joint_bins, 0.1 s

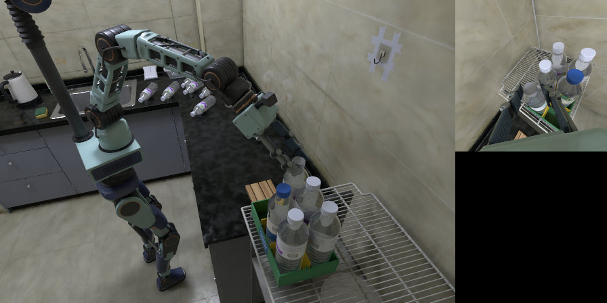R joints 66 32 0 68 3 33 -1, 343 -709 485, 31 -67 -68, -92 -40 -3, 45. Torso joints 436. Base. Camera -54 -1030 941, 40 65 -65, 82 -57 -6

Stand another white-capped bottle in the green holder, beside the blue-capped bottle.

128 123 128 131 128 129 128 83 128 128 128 128
